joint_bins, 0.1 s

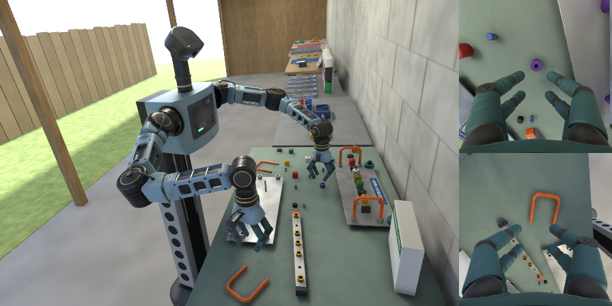R joints 47 66 -40 95 -106 99 29, 473 -403 1032, 0 0 -100, -99 16 0, 41, tips 19 -28 131, 19 29 131, -19 28 131, -19 -28 131. L joints 75 31 -94 67 -97 75 27, 562 193 913, 0 -1 -100, 98 -18 0, 32, tips 19 24 131, 19 -24 131, -19 -25 131, -19 24 131. Torso joints 795. Base. Camera 754 -967 1607, -44 79 -43, 89 43 -12

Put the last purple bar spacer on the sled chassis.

128 128 128 128 128 128 128 94 128 128 128 128 128 128 128 128 128 128 128 128 128 127 128 127 128 127 128 74 128 128 128 128 128 128 128 128 128 128 128 128 128 128 128 128
